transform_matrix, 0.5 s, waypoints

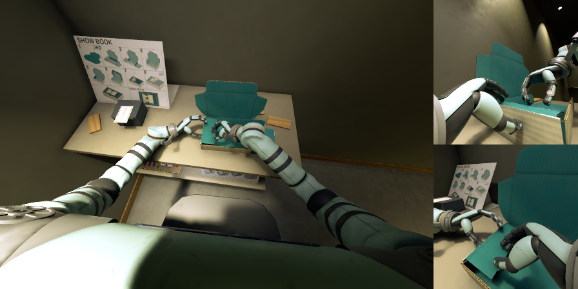R 446 56 67, -12 65 -75, 98 18 0, 23, tips 13 21 104, 18 57 105, 4 57 105. L 478 113 57, -3 -90 -43, -76 30 -58, 51, tips 13 -8 105, 18 -71 105, 2 -71 106. Base. Head 6 56. Camera 109 7 603, 47 5 -88, 10 -100 -1
right matrix: -0.129 0.985 -0.118 0.446 0.738 0.175 0.652 0.056 0.663 -0.003 -0.749 0.067; gripper: 0.023; thumb: 0.013 0.021 0.104; index: 0.018 0.057 0.105; middle: 0.004 0.057 0.105
left matrix: -0.652 -0.757 -0.033 0.478 -0.304 0.302 -0.904 0.113 0.695 -0.579 -0.427 0.057; gripper: 0.051; thumb: 0.013 -0.008 0.105; index: 0.018 -0.071 0.105; middle: 0.002 -0.071 0.106
base: 0.000 0.000 0.000
head: 0.097 0.982

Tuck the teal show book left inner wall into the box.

right matrix: 0.051 0.998 0.028 0.453 0.852 -0.058 0.520 0.069 0.521 -0.003 -0.854 0.037; gripper: 0.024; thumb: 0.012 0.021 0.105; index: 0.018 0.058 0.105; middle: 0.003 0.059 0.105
left matrix: -0.683 -0.729 0.051 0.475 -0.333 0.248 -0.910 0.114 0.651 -0.638 -0.412 0.055; gripper: 0.050
head: 0.088 0.979
